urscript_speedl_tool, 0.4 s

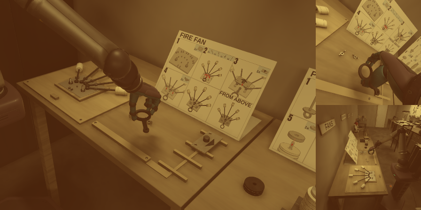R -11 509 766, 1 100 0, 74 0 67, 51, tips 15 12 124, 24 78 125, 6 77 125, -10 43 56, -22 42 51. Base. Camera 612, 4 53 85, 100 -7 0

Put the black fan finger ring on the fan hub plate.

speedl(in_tool([0.211, -0.018, -0.001, 0.00, 0.00, -1.13]), a=5)
rq_move(161)
set_thumb([0.000, 0.000, 0.000])
set_index([0.000, 0.000, 0.000])
set_middle([0.000, 0.000, 0.000])
set_ring([0.000, 0.000, 0.000])
set_little([0.000, 0.000, 0.000])
set_base([0.000, 0.000, 0.000])
